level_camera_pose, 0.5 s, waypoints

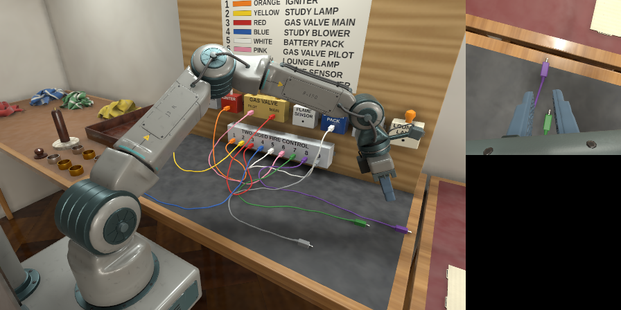R 375 417 584, 39 92 -11, -25 -1 -97, 22. Base. Camera 528, -1 46 89, 100 3 0
R594604396539592489475499403022 B500500500

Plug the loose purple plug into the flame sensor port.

R604620393535591479450499414022
